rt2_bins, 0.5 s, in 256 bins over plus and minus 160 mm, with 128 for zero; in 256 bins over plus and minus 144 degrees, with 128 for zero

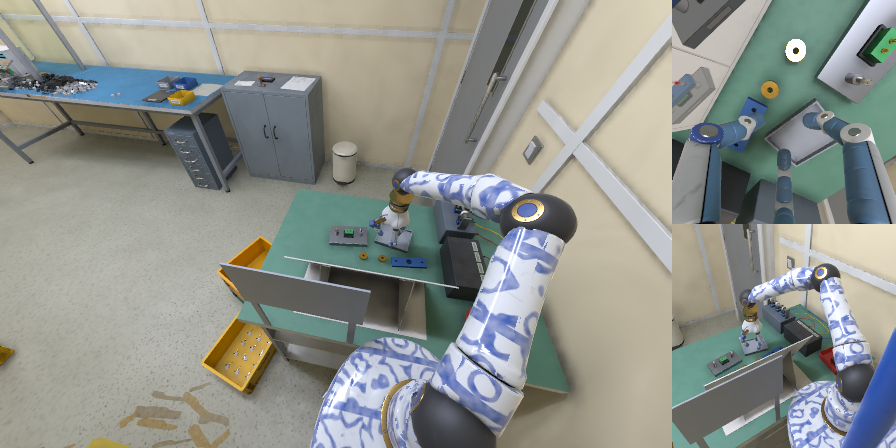R 572 81 99, 1 0 -100, 99 14 1, 51, tips 0 -34 147, 29 16 147, -29 17 147. Base. Head 11 49. Camera 17 166 767, 65 13 -75, 20 -98 0

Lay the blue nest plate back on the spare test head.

0 112 67 110 128 128 128 164 128 128 128 128 128 128 128 128 128 128 128 128 128 128
